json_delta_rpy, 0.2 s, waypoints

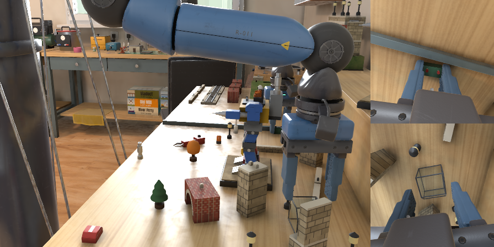R 550 -190 868, 0 0 -100, 98 17 0, 58. L 525 309 817, 0 0 -100, 100 10 0, 27. Base. Camera 461 -747 1138, -19 94 -29, 98 20 0

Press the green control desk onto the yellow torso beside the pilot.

{"right": {"position": {"x": 0.2, "y": -0.3, "z": -0.3}, "rotation": {"roll": 0.0, "pitch": 0.0, "yaw": -0.1}}, "left": {"position": {"x": 0.2, "y": 0.0, "z": 0.6}, "grip": 0.00}, "base": {"forward": 0.0, "left": -0.1, "turn_left": 0.0}}
